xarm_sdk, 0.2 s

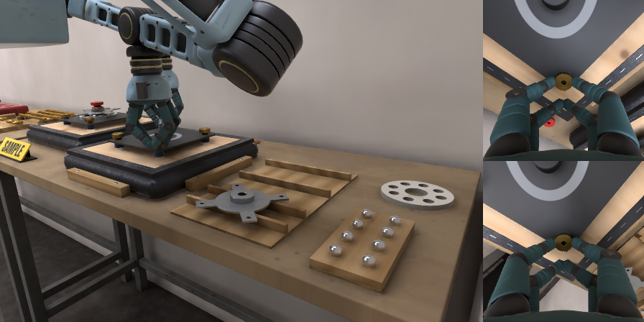R 262 -107 87, 0 -1 -100, 57 -82 1, 18, tips 18 -17 130, 19 18 131, -19 5 127, -19 -5 127. L 439 58 86, 0 0 -100, -63 77 0, 18, tips 19 17 130, 19 -17 131, -19 -5 127, -19 5 127. Base. Camera -182 -669 255, 76 58 -30, 60 -80 -3
right.set_servo_cartesian([262.5, -107.3, 86.6, 179.7, 0.4, 34.6])
right.set_gripper_position(139)
right.move_thumb(17.8, -16.6, 130.1)
right.move_index(18.6, 17.8, 130.9)
right.move_middle(-18.6, 5.4, 126.7)
right.move_ring(-18.6, -5.2, 126.9)
left.set_servo_cartesian([438.7, 57.7, 85.6, 180.0, 0.1, -140.8])
left.set_gripper_position(134)
left.move_thumb(19.2, 16.8, 130.1)
left.move_index(18.6, -17.0, 130.6)
left.move_middle(-18.6, -5.2, 126.7)
left.move_ring(-18.6, 5.5, 126.7)
base.move(0.0, 0.0, 0.0)

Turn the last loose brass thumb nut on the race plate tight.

right.set_servo_cartesian([261.3, -105.9, 87.2, 179.5, 0.0, 29.0])
right.set_gripper_position(28)
right.move_thumb(18.0, 2.3, 122.1)
right.move_index(19.6, -12.2, 115.8)
right.move_middle(-18.6, -10.2, 118.0)
right.move_ring(-18.6, 10.5, 118.2)
left.set_servo_cartesian([440.0, 56.1, 86.2, 180.0, 0.1, -146.5])
left.set_gripper_position(20)
left.move_thumb(19.0, -2.3, 122.1)
left.move_index(18.6, 12.5, 115.6)
left.move_middle(-18.6, 10.5, 117.9)
left.move_ring(-18.6, -10.2, 117.9)
base.move(-0.1, 0.0, 0.0)
